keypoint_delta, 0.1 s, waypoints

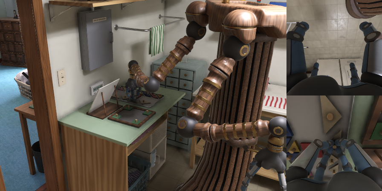R -74 925 2099, 0 100 0, -96 0 -26, 11, tips 0 -14 180, 16 0 180, 0 17 180, -15 0 180. L 539 822 956, 0 100 0, -23 0 97, 195, tips 0 110 179, 110 0 179, 0 -110 179, -110 0 179. Base. Camera 959, 0 39 92, 100 -1 0

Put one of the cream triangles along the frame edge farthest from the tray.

R500500500489500497511499503t500504497i492500496m500494496r508500496 L500500501500500499501498499 B500500500
